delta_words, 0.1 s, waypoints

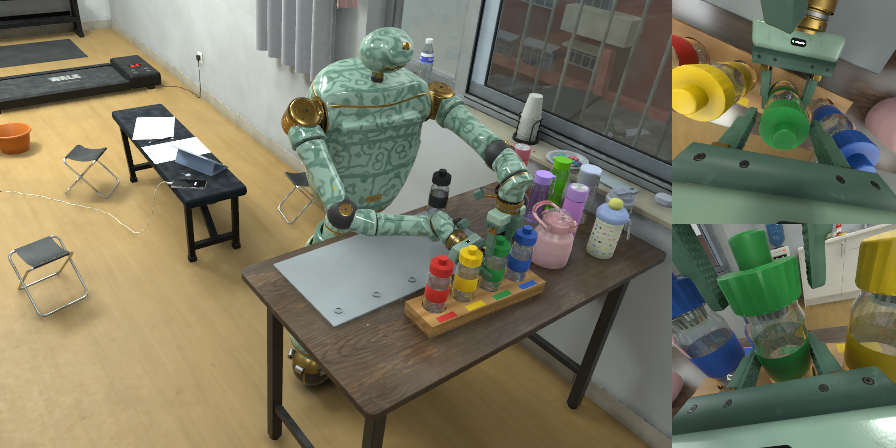R 501 998 1365, 68 21 -70, -72 1 -70, 60. L 497 918 1368, 0 100 0, 75 0 66, 73. Base. Camera 1840, 3 54 84, 100 -6 0

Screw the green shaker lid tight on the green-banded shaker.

R down 1 tipaway 0 close 10 L up 1 ccw 41 B500501500
